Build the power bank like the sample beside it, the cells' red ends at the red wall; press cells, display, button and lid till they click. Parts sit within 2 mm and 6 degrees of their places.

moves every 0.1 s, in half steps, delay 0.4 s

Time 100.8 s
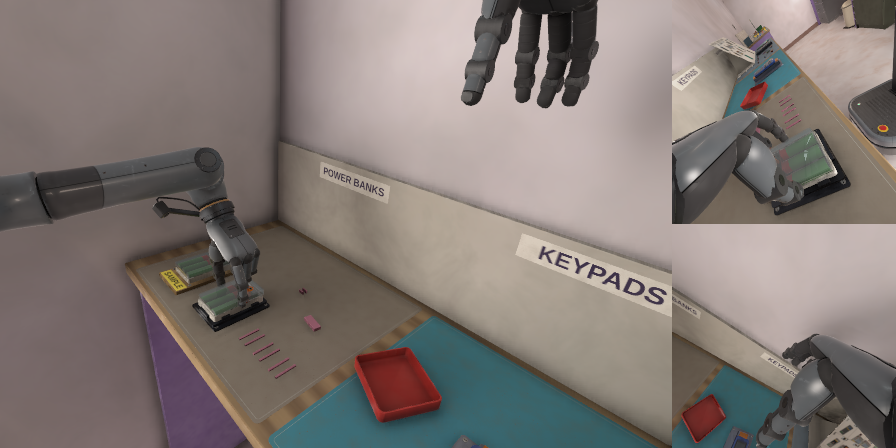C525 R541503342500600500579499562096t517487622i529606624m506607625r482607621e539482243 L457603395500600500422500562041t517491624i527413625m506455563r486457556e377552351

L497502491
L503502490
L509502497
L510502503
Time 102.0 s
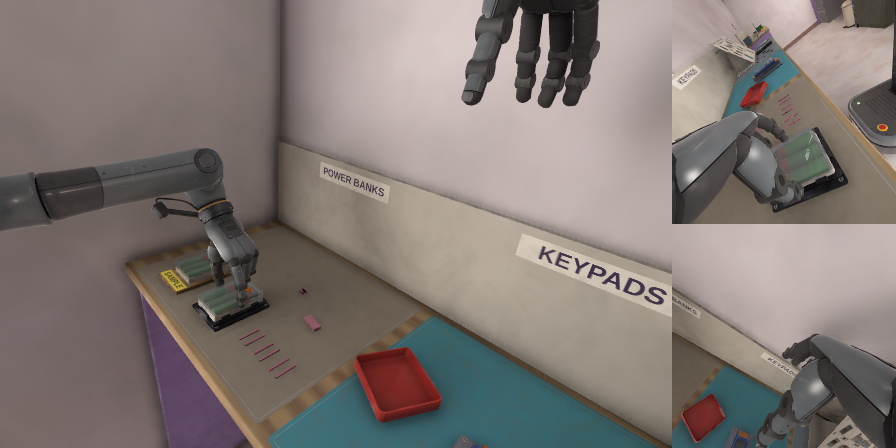C525 R542503342500600500579499562096t517487622i529606624m506607625r482607621e539482242 L456604396500600500422500563040t517490624i527411625m506455563r486457556e377552351

hold
hold
Lt503483498i498518499r500500501
L502504499t503472495i497530496m500500501
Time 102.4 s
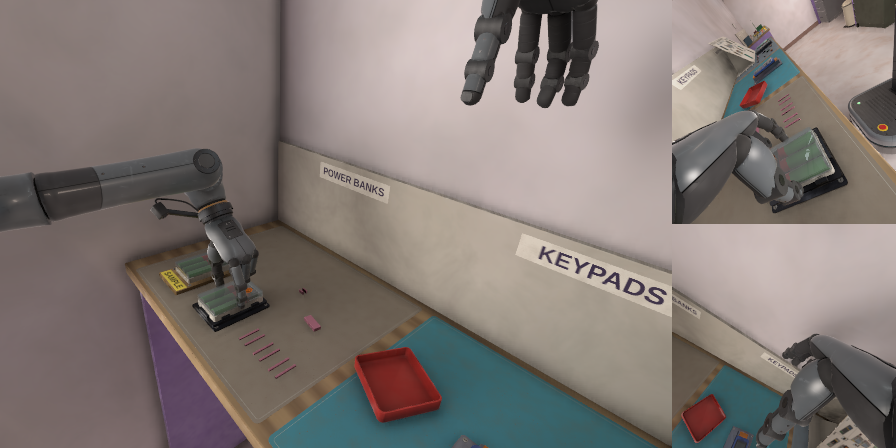C525 R541503342501600500579499562096t517487622i529606624m506607625r482607621e539482242 L456604395500600500422500563040t517490624i527412625m506455563r486457556e377552351

L500506500t504465492i497537493
L500510500t504464492
L500514500i497537493
L502518499500498500500m500500499
L502524499r500500499
L500528500
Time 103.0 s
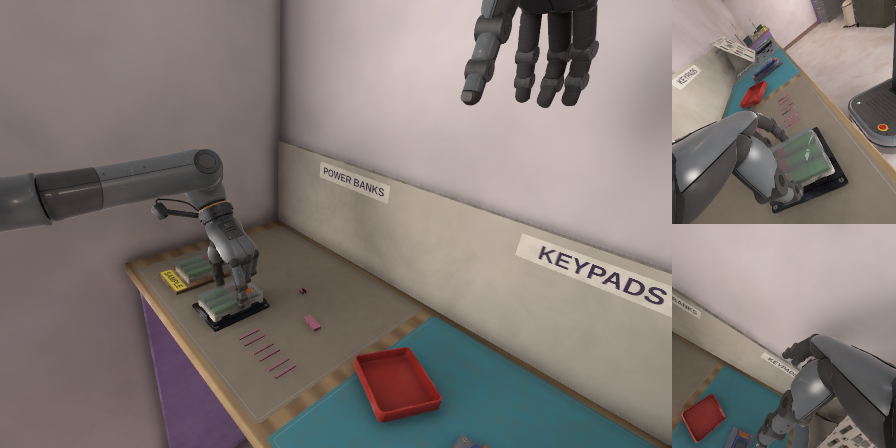C525 R541503341500600500579499562096t517487622i529606624m506607625r482607621e539482243 L456604395500600500422500563039t517489623i527412625m506455564r486457557e377552351

L501530502t503464492i497536493
L501532502
L501532502499498503500
hold
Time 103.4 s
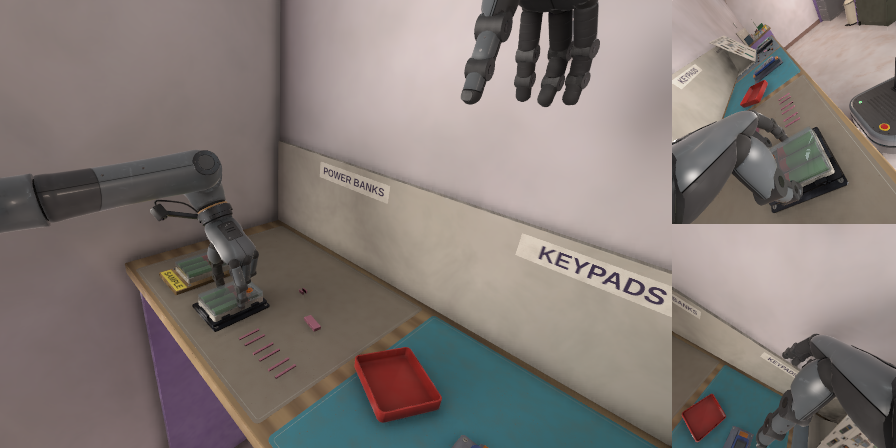C525 R541503341501600501579499562096t517487622i529606624m506607625r482607621e539482243 L456604395500600501421500562039t516490623i527413625m506455563r486457557e377553351

hold
L501520502
L501514502
L501506502500500500500
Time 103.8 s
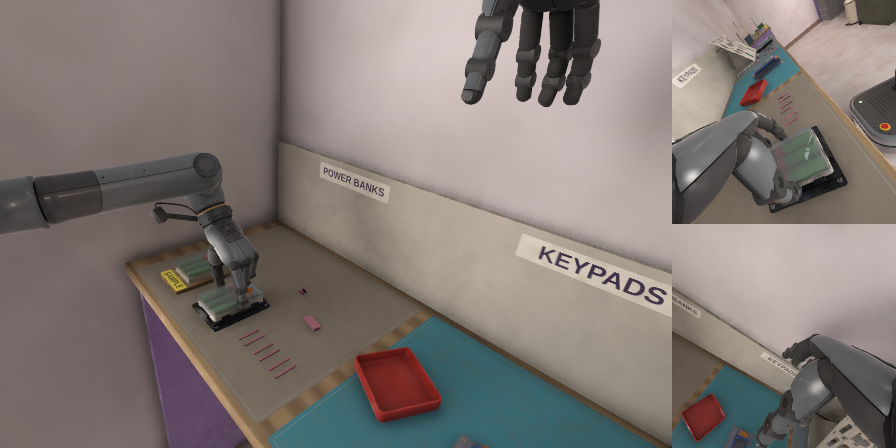C525 R541503341501600501579499562096t517487622i529606624m506607625r482607621e539482243 L456605395500600500421500561039t514490623i527413625m506455563r486457556e377553351

L501500502500498500500
L501494502
L503490501
L503490501
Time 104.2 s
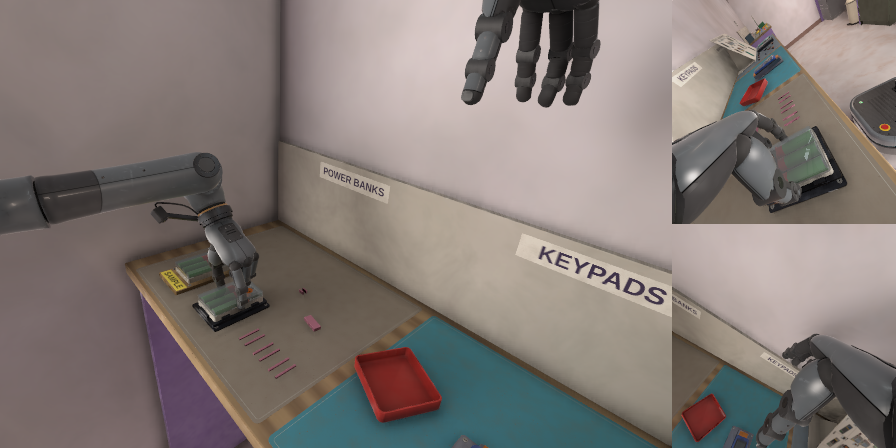C525 R541503341500600500579499562096t517487622i529606624m506607625r482607621e539482242 L456605395500600500421500561039t514490623i527413625m506455563r486457556e377553351

hold
hold
hold
L501500502
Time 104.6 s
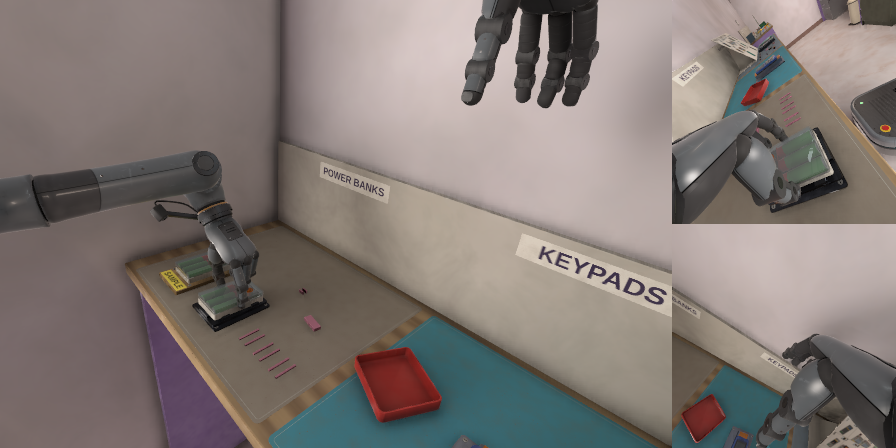C525 R541503342500600500579499562096t517487622i529606624m506607625r482607621e539482242 L456604395500600500420500560039t514490623i527413625m506455563r486457556e376553351

L501504502
L502508499
L503508501
hold
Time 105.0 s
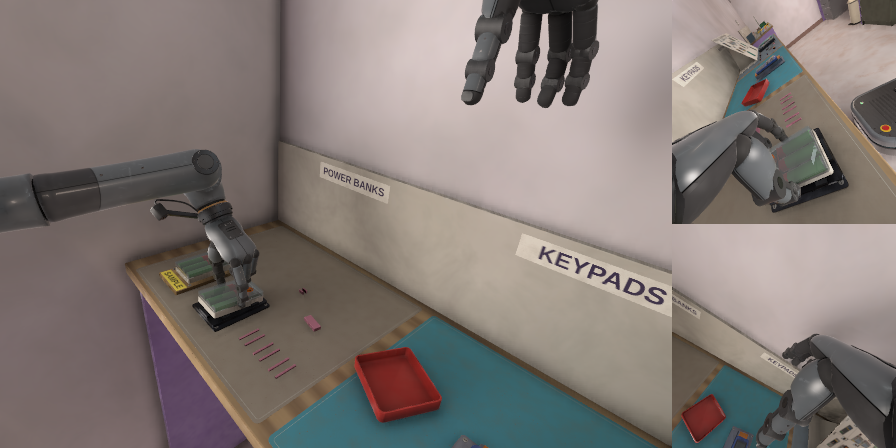C525 R541503342500600500579499562096t517487622i529606624m506607625r482607621e539482242 L456604395500600500420500560039t513490623i527413625m506455563r486457556e376552351

hold
hold
L501498502t505470495i497529496
L501496502t505474496i498525497
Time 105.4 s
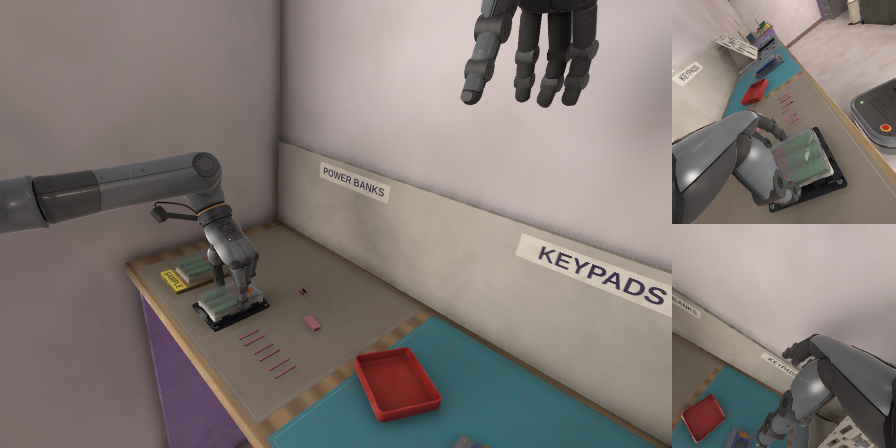C525 R541503341500600500579499562096t517487622i529606624m506607625r482607621e539482243 L456605395500600500420500560039t514490623i527413625m506455563r486457556e377553351

L504496499t505478498i498522498
L507498495t504480498i498520498
L506500500t504481499i499518499
L503500508t504482499i499515499
L497500510t503482499i499514500
L494500506t502484499
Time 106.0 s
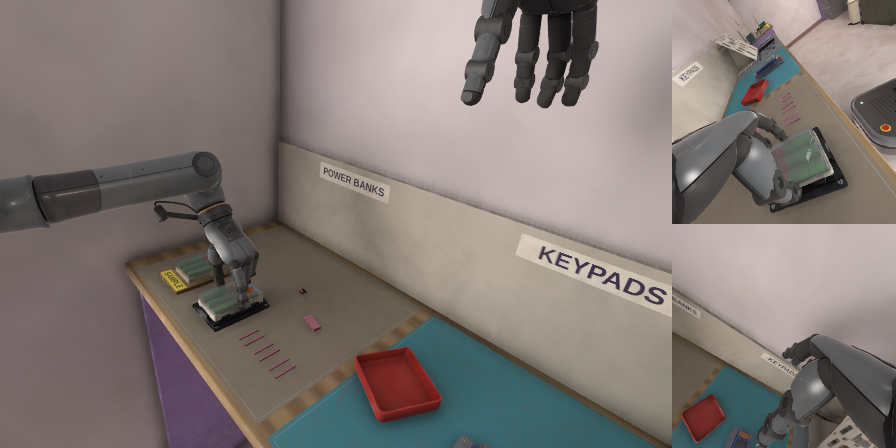C525 R541503342500600500579500562096t517487622i529606624m506607625r482607621e539482243 L456605395500600500420500560040t514491623i527414625m506455563r486457556e376553351

L494500500
L498500494t502487499i499516499
L506500492i499515499
L511502494500498500500
